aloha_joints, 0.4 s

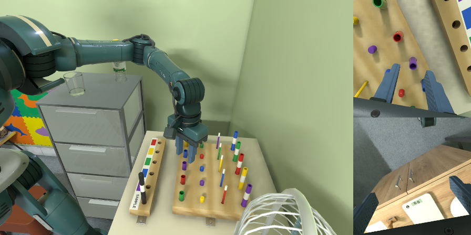R joints -7 118 34 124 128 -93 46, 306 -295 312, 0 0 -100, 0 100 0, 110. L joints 75 66 -84 107 -98 85 -72, 429 321 62, 0 0 -100, -92 39 0, 38. Torso joints 394. Base. Camera 568 -106 483, -31 78 -54, 93 38 2
[1.311, 1.144, -1.460, 1.864, -1.708, 1.485, -1.253, 0.35, -0.118, 2.066, 0.593, 2.162, 2.227, -1.631, 0.794, 1.00, 0.394, 0.000, 0.000, 0.000]

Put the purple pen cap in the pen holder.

[1.324, 1.142, -1.518, 1.855, -1.718, 1.436, -1.253, 0.27, -0.118, 2.068, 0.595, 2.159, 2.230, -1.633, 0.793, 1.00, 0.393, 0.000, 0.000, 0.000]
